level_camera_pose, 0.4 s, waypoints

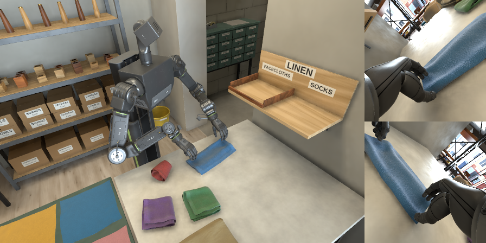R -19 860 867, 13 99 -9, 82 -16 -54, 40, tips 13 13 104, 18 66 105, 3 66 105, -11 66 102, -23 68 91. L 156 861 1009, 8 99 -11, -59 14 79, 40, tips 13 -13 105, 17 -66 106, 3 -66 105, -10 -67 102, -23 -68 92. Base. Camera 907, -4 58 81, 100 8 0
R495715467513599491582484446040t500500500i500500500m500500500r500500500l500500500 L539715502508599489441514579040t500500500i500500500m500500500r500500500l500500500 B500500500

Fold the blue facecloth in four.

R495722467513599491582484446040r500501500l500501500 L540723501508599489440513579040t499500500m500499500
